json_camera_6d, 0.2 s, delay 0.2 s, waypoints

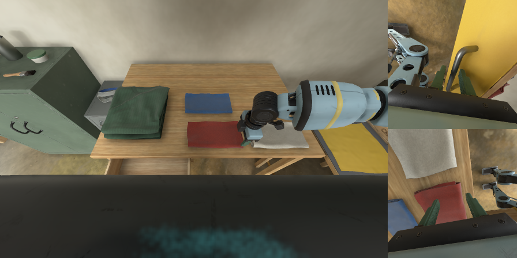R 212 34 569, 0 47 88, 1 88 -47, 62. L -213 423 525, 25 -12 96, -1 -99 -12, 32. Base. Head 0 57. Camera 1353, 0 -54 -84
{"right": {"position": [0.212, 0.034, 0.569], "rotation": [1.000, -0.008, 0.004, 0.009, 0.880, -0.475], "gripper": 0.062}, "left": {"position": [-0.213, 0.423, 0.525], "rotation": [-0.969, -0.021, 0.244, -0.009, -0.993, -0.118], "gripper": 0.032}, "base": [0.000, 0.000, 0.000], "head": [0.001, 1.001]}

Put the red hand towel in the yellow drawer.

{"right": {"position": [0.213, 0.034, 0.569], "rotation": [1.000, -0.008, 0.003, 0.009, 0.883, -0.470], "gripper": 0.062}, "left": {"position": [-0.219, 0.428, 0.502], "rotation": [-0.967, -0.025, 0.252, -0.006, -0.992, -0.122], "gripper": 0.032}, "base": [-0.001, -0.001, 0.000], "head": [-0.001, 0.998]}
